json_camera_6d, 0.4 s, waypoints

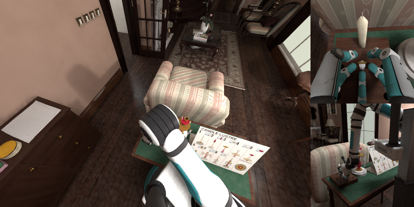R 23 188 924, 28 -17 95, 32 94 7, 40, tips 0 -31 147, 30 -9 147, 14 18 146, -18 25 147, -21 -7 146. Base. Camera 1705, 0 -56 -83
{"arm": {"position": [0.023, 0.188, 0.924], "rotation": [0.905, -0.286, -0.316, 0.323, 0.944, 0.070], "gripper": 0.040, "thumb": [0.000, -0.031, 0.147], "index": [0.030, -0.009, 0.147], "middle": [0.014, 0.018, 0.146], "ring": [-0.018, 0.025, 0.147], "little": [-0.021, -0.007, 0.146]}, "base": [0.000, 0.000, 0.000]}

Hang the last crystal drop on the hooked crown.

{"arm": {"position": [0.023, 0.189, 0.924], "rotation": [0.905, -0.286, -0.314, 0.322, 0.944, 0.070], "gripper": 0.036, "thumb": [0.000, -0.031, 0.147], "index": [0.029, -0.009, 0.146], "middle": [0.010, 0.013, 0.146], "ring": [-0.018, 0.025, 0.147], "little": [-0.015, -0.005, 0.146]}, "base": [0.000, 0.000, 0.000]}
